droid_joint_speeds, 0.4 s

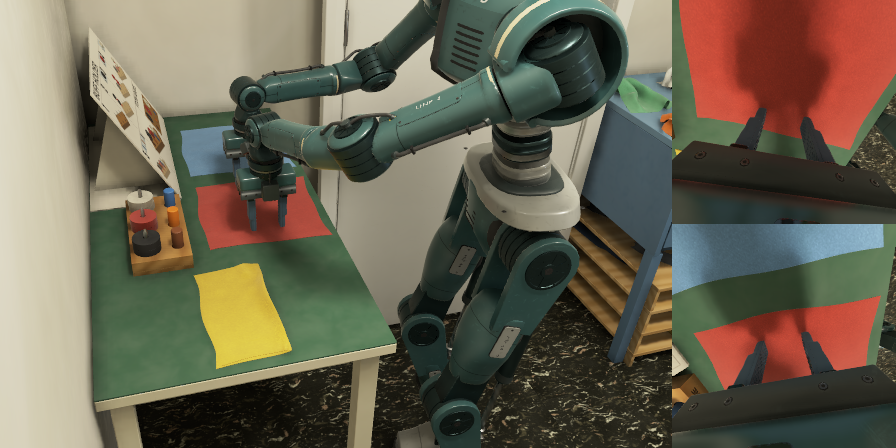R joints 27 30 -32 79 39 -91 -79, 471 -280 805, -1 0 -100, -98 -18 1, 48. L joints 58 -12 -90 49 -119 75 -15, 442 -105 807, -1 -1 -100, -98 -18 1, 49. Torso joints 489. Base. Camera 475 1065 1583, -12 -82 -55, -99 12 4

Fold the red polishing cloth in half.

[-0.02, -0.01, -0.01, -0.04, -0.01, 0.05, -0.01, 0.56, -0.02, -0.03, -0.01, -0.09, 0.00, -0.05, -0.04, 0.56, 0.000, 0.000, 0.000, 0.000]
